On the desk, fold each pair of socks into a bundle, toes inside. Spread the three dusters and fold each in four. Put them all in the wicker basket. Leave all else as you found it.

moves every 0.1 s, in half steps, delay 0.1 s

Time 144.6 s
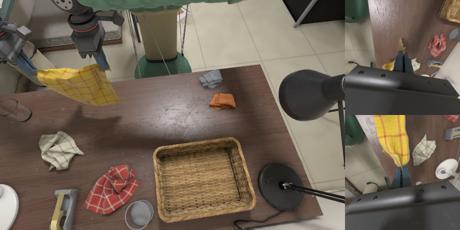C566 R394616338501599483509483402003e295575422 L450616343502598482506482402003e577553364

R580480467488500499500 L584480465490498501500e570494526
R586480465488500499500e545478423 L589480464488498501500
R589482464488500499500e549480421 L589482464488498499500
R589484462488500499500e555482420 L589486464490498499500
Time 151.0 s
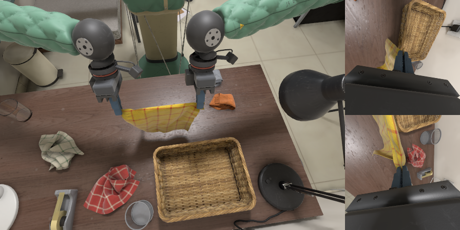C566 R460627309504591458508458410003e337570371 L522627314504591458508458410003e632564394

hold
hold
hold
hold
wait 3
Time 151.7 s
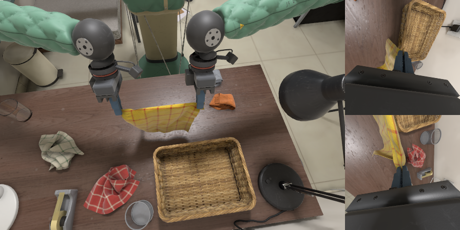C566 R460627309504591458508458410003e337570371 L522627314504591458508458410003e632564394

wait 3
R492508501 L494508501
R484520502 L486520500
R480532502 L482532502
R481536504 L483536506
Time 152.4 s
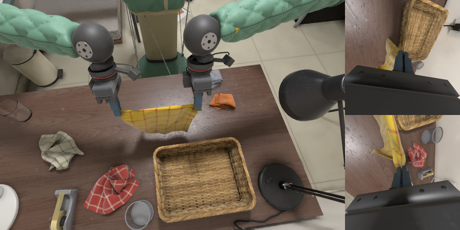C566 R457631309504591458508458410003e335573372 L520632314504591458508458410003e630566392

R490538519 L490538519
R496536534502500502500 L496536534502500500500
R501534548 L501534548e504520500
R502530555502500500500 L504530555504500500500e508514505
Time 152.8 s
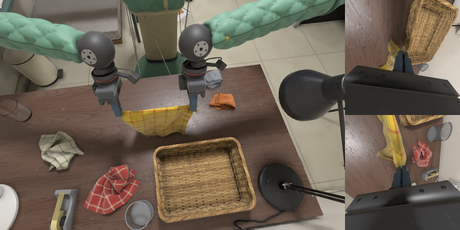C566 R456640315504591459508459409003e333577373 L518640320504591459508458409003e631570392

R504530555504500500500 L506532555
R508532551506502501500 L510532551506500501500
R512532550506502501500e511514489 L516532552506500501500
R516530552506500501500 L518530552506498501500
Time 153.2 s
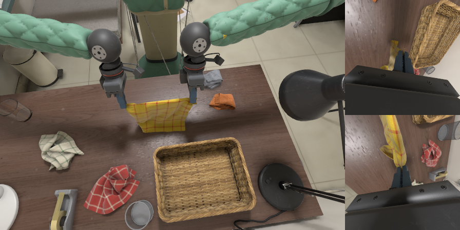C566 R458647326504592462508462408003e333580373 L520647331503592462508462408003e634573395

R514528552506500501500 L514528552506500501500
R510532551506500501500 L512532552508500499500
R505534549508500501500 L506534551508500499500
R501534548510500501500 L501534548510500501500
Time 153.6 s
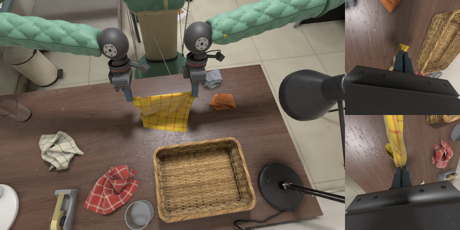C566 R460654336503594466508466406003e334584372 L522654341503594466508466406003e638577398

R497536548510500501500 L499536548510500501500e502518500
R496538550510500501500e504518496 L499538548510500501500e498516498
R496538550512500501500 L496538550512500501500
R497536548512500501500 L498538550512500499500
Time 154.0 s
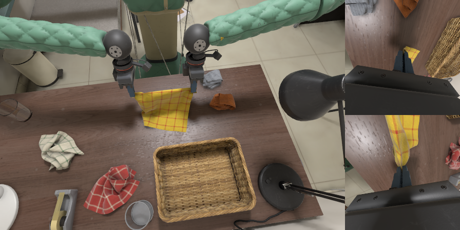C566 R459662346503596474508474404003e334587372 L522663351502596474508474404003e639580399

R497540548512500501500 L499540548512500499500
R497540548514500502500 L497538548514500502500
R495538548518500502500 L497538548518500502500
R494538550520500502500 L497538548520500500500
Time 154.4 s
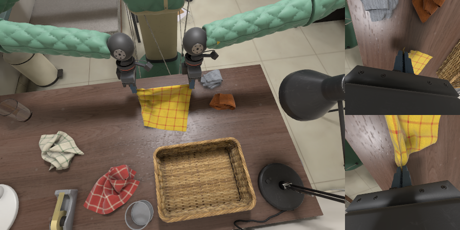C566 R459671356502599484509484402003e334593372 L521671361501599484508484402003e639586399

R495538548520500502500 L497538546520500500500
R495534542520500502500e511518495 L497534542518500502500
R496528534516500502500 L498528534516500502500e496514496
R497520526512500501500 L499520528512500501500
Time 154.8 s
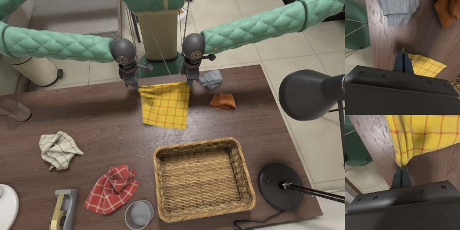C566 R458679365501600497509497400003e335596372 L520679370500600497508497400003e638590398

R498510516 L498508516
hold
hold
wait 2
R499484490498500502500 L501482492498500500500
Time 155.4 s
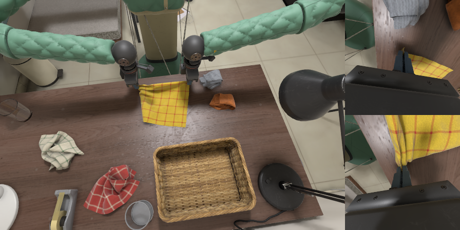C566 R458680367501600499509499400003e335597372 L520681372500600499508499400003e638591398

R500468478494500501500 L500466484494500499500
R502452468492500499500 L501450476490498499500
R501444460488500499500 L501440470488498499500
R501438454486500498500 L502432464488500497500
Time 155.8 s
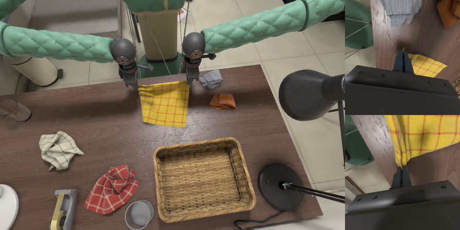C566 R458673361501600495509495401003e334593372 L520673368500600495509495401003e639586399

R503438452486500500500 L500430462486500496500e496464496
R504440448486500500500 L501430458486500498500e496460498
R504444448486500498500 L503430456488500499500
R504446450488500499500e504470496 L505430456488500499500
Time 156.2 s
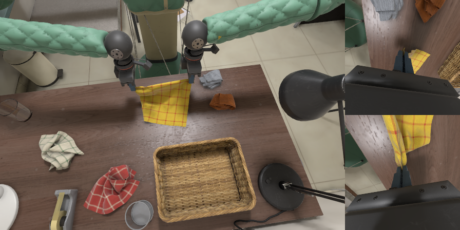C566 R459661350501599485509485402003e334586372 L520659359501599485509485402003e638578399

R504446450488500499500 L503430456488500499500
R506446448488500501500 L505430452488500499500
R506452448488500501500 L504432450488500499500
R506454448488500499500 L504434448488500499500
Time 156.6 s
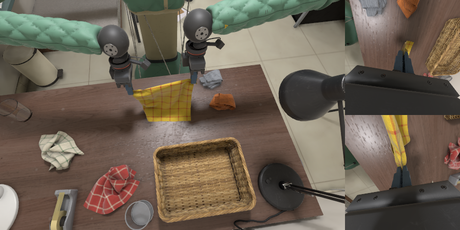C566 R460650339502597477509477403003e336580371 L521645349502597477509477403003e638571399

R504456446488500499500 L504438446488500499500e491474495
R504458446488502499500 L506444444488500499500e491474495
R504462448490502499500 L506450444490500499500
R504464446492500499500 L505450438492500499500
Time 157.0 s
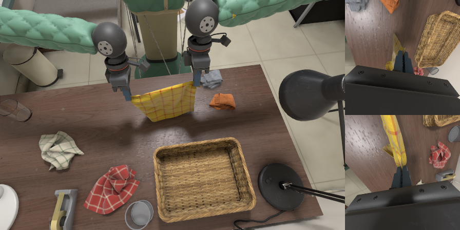C566 R461641327503595469508469405003e337577370 L522633337503595469508469405003e637565399

R504470446492500501500e517490488 L505456434494500499500
R504472448492500501500e517490488 L505460434492500499500
R503474452e517494488 L507466438
R503480460494500499500e515500490 L506472448494500499500
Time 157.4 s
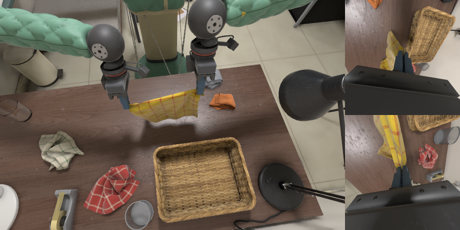C566 R462635316503594465508465407003e340574369 L523624323503594465508465407003e634562397

R501486472e513500491 L504480462
R500492486 L502488480
L501494494498500500500
hold
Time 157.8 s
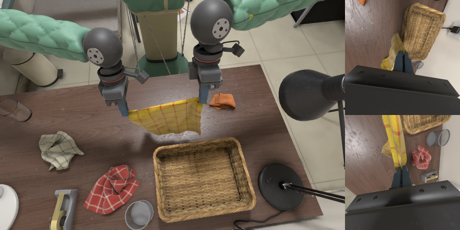C566 R463633310504593463508463408003e340573368 L524621315503593463508463407003e633561396

hold
hold
hold
hold
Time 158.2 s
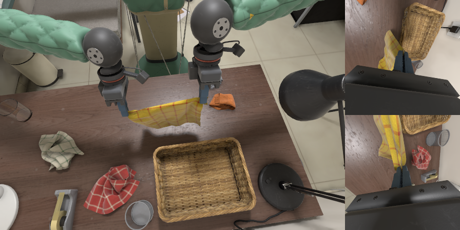C566 R463633310504593463508463408003e340573368 L524621315503593463508463408003e633561396

hold
L502500504
hold
hold
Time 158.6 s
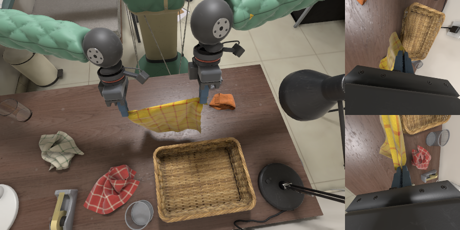C566 R463633310504593463508463408003e340573368 L524621315503593463508463408003e633562396

hold
hold
hold
hold
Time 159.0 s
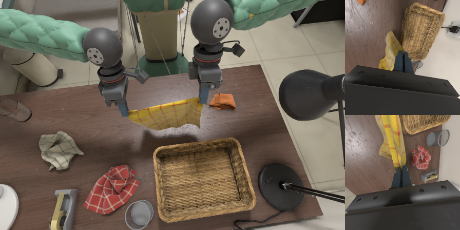C566 R463633310504593463508463408003e340573368 L524621315503593463508463408003e633562396

hold
hold
hold
hold
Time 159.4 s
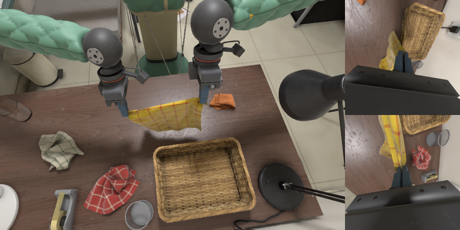C566 R463633310504593463508463408003e340573368 L524621315503593463508463408003e633562396

hold
hold
hold
hold
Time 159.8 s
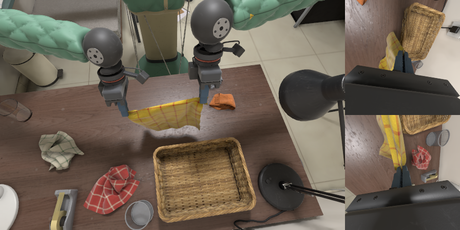C566 R463633310504593463508463408003e340573368 L524621315503593463508463408003e633562396

hold
hold
hold
hold
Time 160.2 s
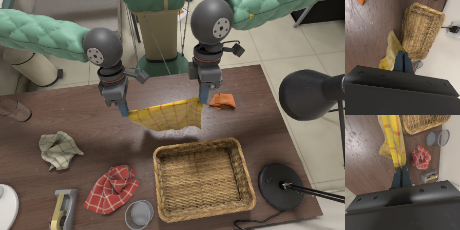C566 R463633310504593463508463408003e340573368 L524621315503593463508463408003e633562396

hold
hold
hold
hold
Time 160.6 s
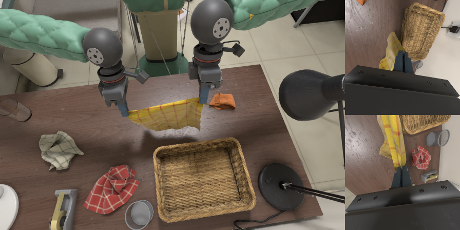C566 R463633310504593463508463408003e340573368 L524621315503593463508463408003e633562396

hold
hold
hold
hold
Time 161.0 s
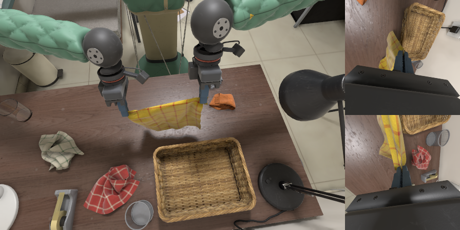C566 R463633310504593463508463408003e340573368 L524621315503593463508463408003e633562396

hold
hold
hold
hold
hold
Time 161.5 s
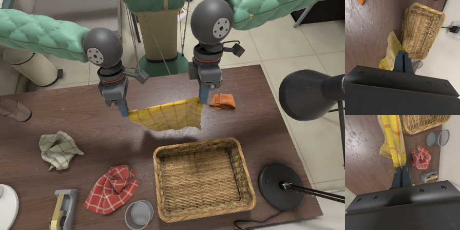C566 R463633310504593463508463408003e340573368 L524621315503593463508463408003e633562396

hold
hold
R494510503 L496510502
R490522503 L490524503
R485534504 L487536505
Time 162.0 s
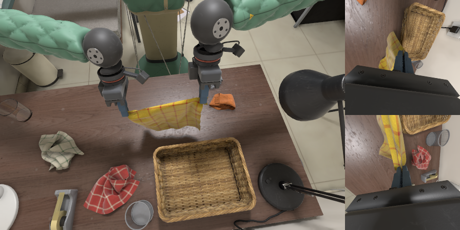C566 R462634310504593463508463408003e340574369 L523622315503593463508463408003e632563395

R483540506 L487540509e486518482
R487542511 L490542513
R494538515 L496540520
R499538524 L500540532
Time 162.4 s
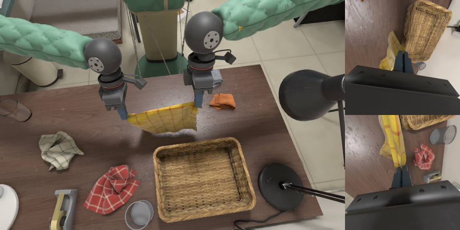C566 R460642311504593463508463408003e338578370 L521631317503593463508463408003e631566393

R501536530 L503536543
R502534536 L503536549
R502532538 L502536551
R502532536502500502500 L503534549504500500500e504518502
